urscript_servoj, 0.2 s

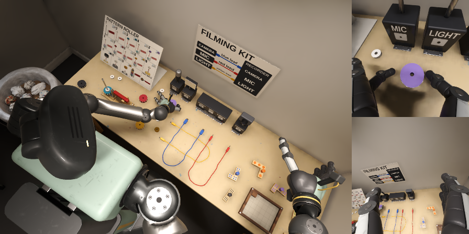R joints 87 133 -58 128 -41 20 -154, 399 -536 600, 92 9 -39, 2 -98 -20, 126, tips 0 -75 145, 23 74 147, 0 74 147, -23 74 147. L joints 33 15 -79 80 23 -67 149, 601 28 24, 69 10 -72, 7 -99 -7, 64, tips 0 42 141, 23 -101 131, 0 -40 142, -23 -103 129. Torso joints 857. Base. Camera 64 -264 1217, 36 17 -92, 52 -86 4
servoj([1.5199, 2.3165, -1.0081, 2.2368, -0.7223, 0.3460, -2.6898]) # right
rq_move(0) # right
set_thumb([0.000, -0.075, 0.145]) # right
set_index([0.023, 0.074, 0.147]) # right
set_middle([0.000, 0.074, 0.147]) # right
set_ring([-0.023, 0.074, 0.147]) # right
servoj([0.5761, 0.2683, -1.3784, 1.3923, 0.4070, -1.1623, 2.5941]) # left
rq_move(125) # left
set_thumb([0.000, 0.042, 0.141]) # left
set_index([0.023, -0.101, 0.131]) # left
set_middle([0.000, -0.040, 0.142]) # left
set_ring([-0.023, -0.103, 0.129]) # left
set_torso([0.857])
set_base([0.000, 0.000, 0.0000])

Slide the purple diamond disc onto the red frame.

servoj([1.5197, 2.3166, -1.0069, 2.2369, -0.7227, 0.3465, -2.6892]) # right
servoj([0.5625, 0.2538, -1.3748, 1.3563, 0.4192, -1.1329, 2.5843]) # left
rq_move(157) # left
set_thumb([0.000, 0.033, 0.129]) # left
set_index([0.023, -0.103, 0.129]) # left
set_middle([0.000, -0.031, 0.132]) # left
set_base([0.000, 0.000, -0.0003])
